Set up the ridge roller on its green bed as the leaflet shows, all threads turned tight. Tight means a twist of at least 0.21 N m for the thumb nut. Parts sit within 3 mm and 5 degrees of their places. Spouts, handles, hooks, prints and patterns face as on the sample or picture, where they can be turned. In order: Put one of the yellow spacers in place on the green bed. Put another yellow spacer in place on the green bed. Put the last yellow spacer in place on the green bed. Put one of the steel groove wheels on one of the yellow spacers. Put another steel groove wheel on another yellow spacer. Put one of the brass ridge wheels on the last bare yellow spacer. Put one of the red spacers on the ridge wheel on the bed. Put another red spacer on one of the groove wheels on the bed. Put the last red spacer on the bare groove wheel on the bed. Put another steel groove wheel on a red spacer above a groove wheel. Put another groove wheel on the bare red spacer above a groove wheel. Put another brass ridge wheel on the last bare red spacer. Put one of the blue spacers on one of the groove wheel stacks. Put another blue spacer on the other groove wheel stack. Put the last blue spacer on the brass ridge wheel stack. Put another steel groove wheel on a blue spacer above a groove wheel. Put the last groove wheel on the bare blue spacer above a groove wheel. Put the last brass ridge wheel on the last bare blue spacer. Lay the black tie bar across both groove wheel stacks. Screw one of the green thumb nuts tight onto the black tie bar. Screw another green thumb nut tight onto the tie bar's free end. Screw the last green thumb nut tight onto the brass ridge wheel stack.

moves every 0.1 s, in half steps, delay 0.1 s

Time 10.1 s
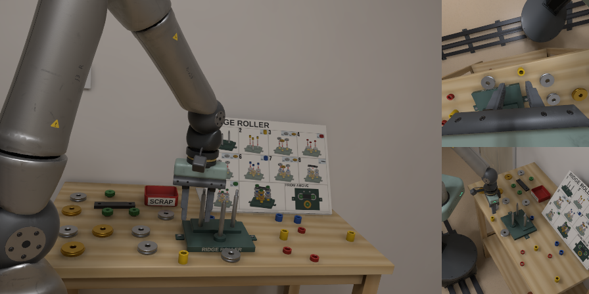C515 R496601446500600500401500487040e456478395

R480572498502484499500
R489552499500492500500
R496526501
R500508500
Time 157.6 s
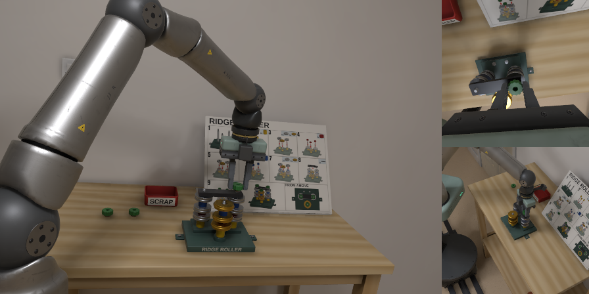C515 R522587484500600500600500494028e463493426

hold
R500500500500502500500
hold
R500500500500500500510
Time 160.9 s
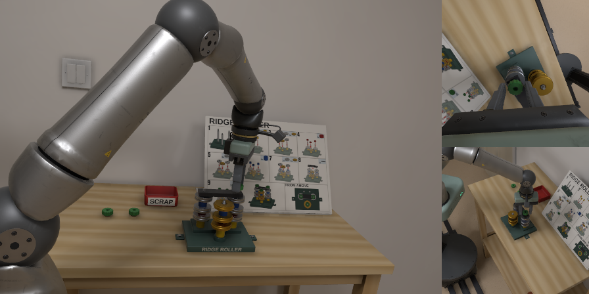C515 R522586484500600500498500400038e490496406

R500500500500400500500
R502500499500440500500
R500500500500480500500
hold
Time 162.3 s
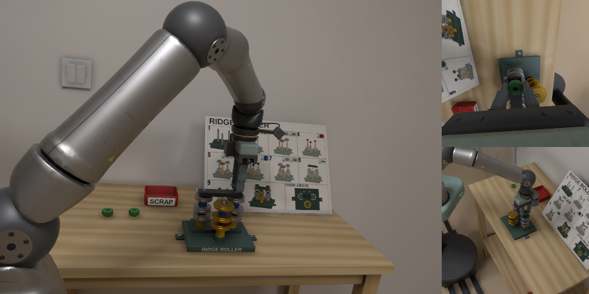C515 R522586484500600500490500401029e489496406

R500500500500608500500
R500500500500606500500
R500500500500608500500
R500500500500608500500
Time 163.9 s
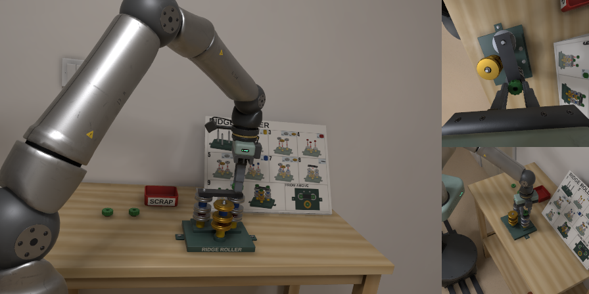C515 R523587484500600500529500596029e470492420

R500500500500608500500
R500500500500606500500
R500500500500608500500
R500500500500608500500
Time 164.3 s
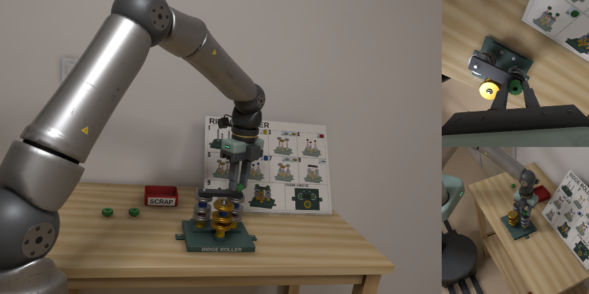C515 R523587484500600500585500552029e465492423

R500500500500608500500
R500500500500600500510
R500500500500560500500
R500500500500520500500
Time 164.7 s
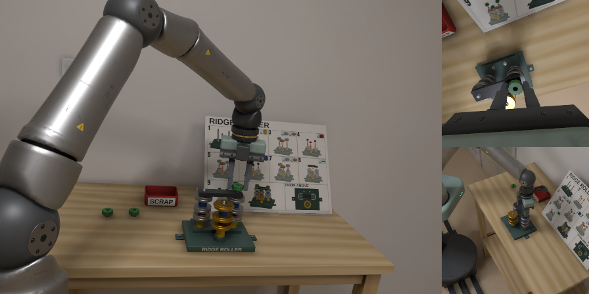C515 R523587484500600500599500487039e462493427

hold
hold
hold
R500502500500454500500
R500502500500408500500
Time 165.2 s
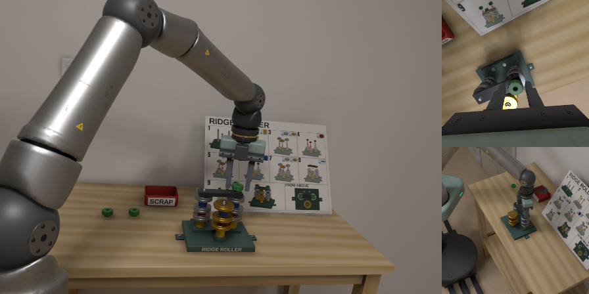C515 R522587484500600500600500500039e463493426

R500500500500394500500
R500498500500392500500
R500498500500392500500
R500500500501392502500
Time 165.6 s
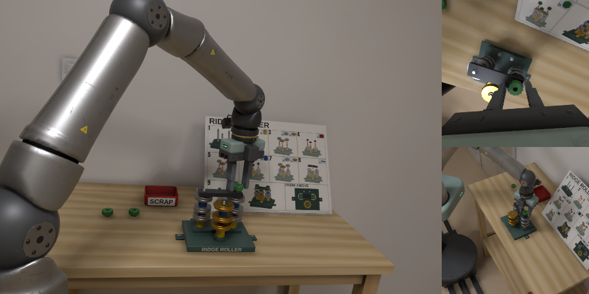C515 R522587484500600500567500574039e467492422

R500500500500392500500e525500479
R500500500500392500500
R500500500500394500500
R500500500500394500500
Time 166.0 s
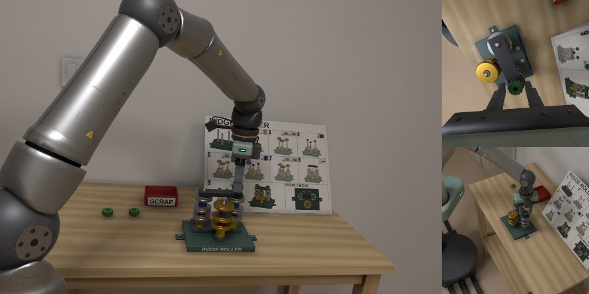C515 R522587484500600500491500600039e472492418

R500500500500392500500
R500500500500392500500
R500500500500392500500
R500500500500392500500
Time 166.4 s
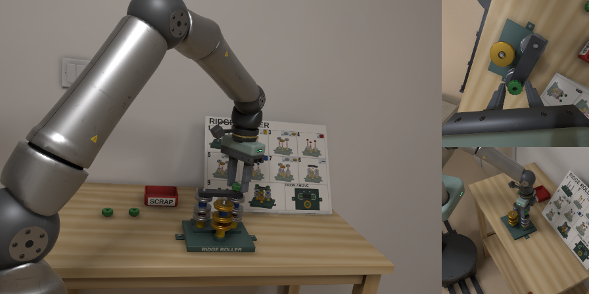C515 R522587484500600500414500551039e476492415

R500500500500392500500
R500500500500392500500
R499500498500392500500
R500500500500394500500
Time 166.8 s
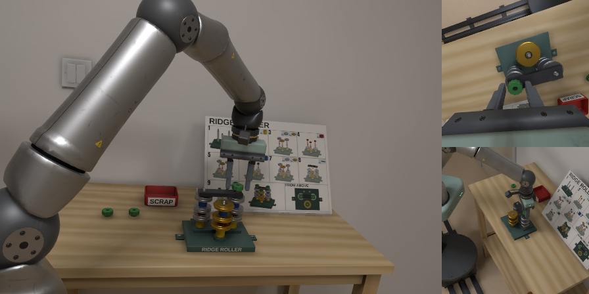C515 R522587484500600500402500481039e480493412

R500502500500394500500
R500500500500392500500e528508483
R500500500500392500500
R502500499500394500500
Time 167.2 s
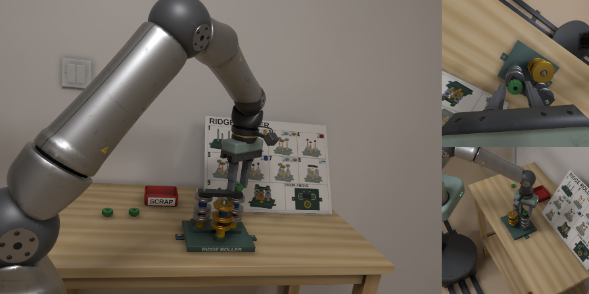C515 R522587484500600500448500414039e486495408

R500500500500392500500
R500500500502392499500
R500502500500392500500
R500500500500400500500
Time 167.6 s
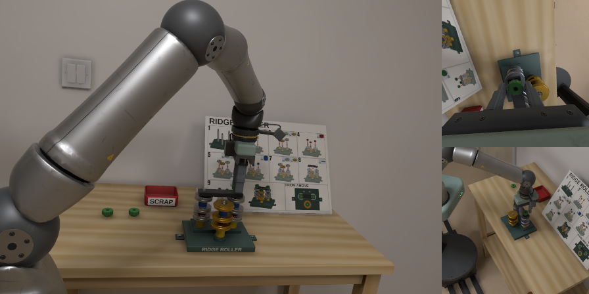C515 R522587484500600500538500407039e491497405

R500500500500440500500
R500500500500480500500
hold
R500500500500500500480
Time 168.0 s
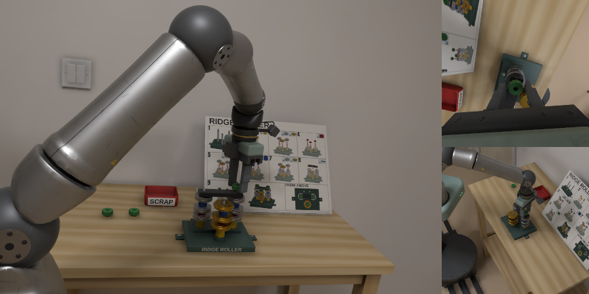C515 R522587484500600500554500416034e493498404

hold
R500500500
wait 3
R500500500500548500500
R500500500500594500500
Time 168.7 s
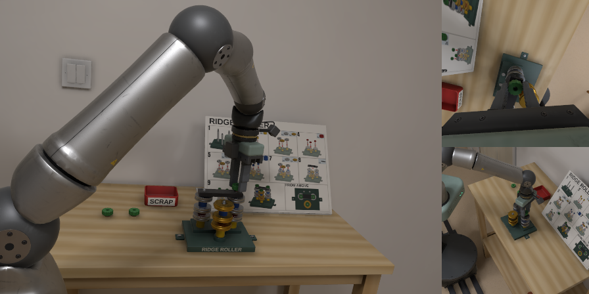C515 R522587484500600500549500413029e492498405

R500500500500606500500
R500500500500606500500
R500500500500608500500
R500500500500608500500
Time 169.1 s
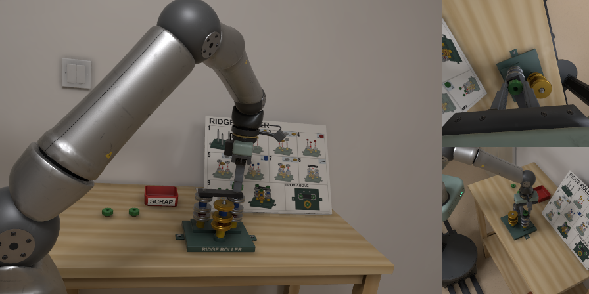C515 R522587484500600500470500405029e486495408

R500500500500608500500e481494512
R500500500500608500500
R500500500500608500500
R500500500500608500500
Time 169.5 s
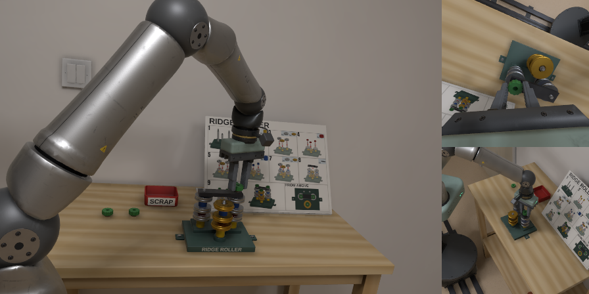C515 R522587484500600500409500459029e481493411

R500500500500606500500
R500500500498606501500
R500500500500608500500
R500500500500608500500
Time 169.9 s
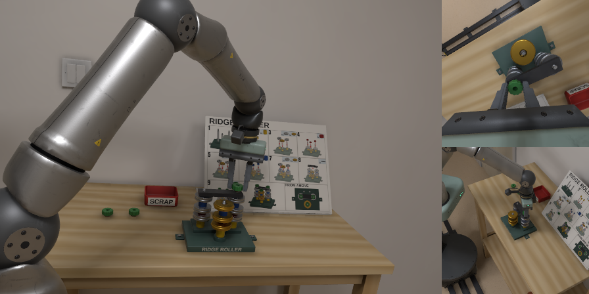C515 R523587484500600500408500539029e476492415

R500500500500608500500
R500500500500608500500
R500500500500608500500
R500500500500608500500
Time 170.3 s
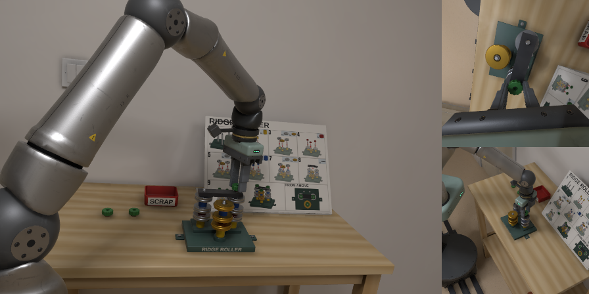C515 R523587484500600500478500597029e472492418

R500500500500608500500
R500500500500608500500
R500500500500606500500
R500500500500606500500e487500512
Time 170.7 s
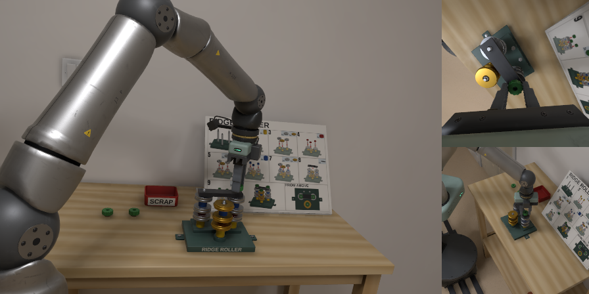C515 R523587484500600500548500588029e467492422

R500500500500608500500
R500500500500608500500
R500500500500608500500
R500500500500600500510
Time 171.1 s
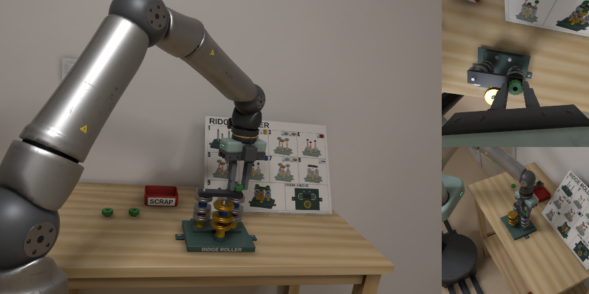C515 R523587484500600500597500523029e464493425

R500500500500560500509
R500500500500520500500
hold
hold
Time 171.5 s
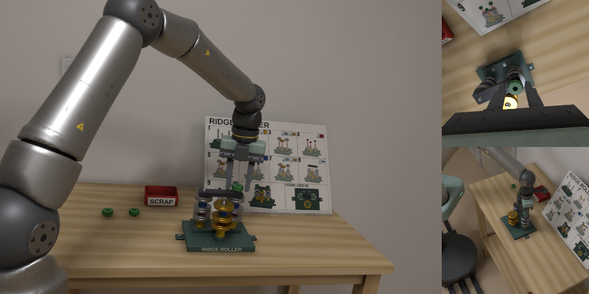C515 R523587484500600500599500485038e462493427

hold
R500500500500452500500
R500500500500406500500
R500500500500394500500
